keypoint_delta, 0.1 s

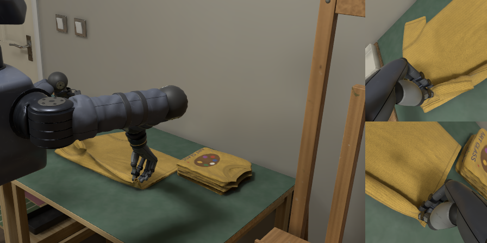R -141 815 1456, -24 93 -29, 60 38 71, 0, tips 15 38 124, 21 51 126, 4 51 125, -12 47 122, -27 49 110. L -403 745 1680, -17 96 -20, -61 -26 -75, 0, tips 15 -40 125, 22 -52 126, 5 -50 126, -12 -47 122, -27 -49 110. Base. Camera 858, 1 38 93, 100 -3 0

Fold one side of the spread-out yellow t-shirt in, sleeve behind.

R500500500t506544474i497473486m501487493r500501500l500500500 L500500500497499496503501503t507455472i496528486m500513492r500500500l500500500 B500500500
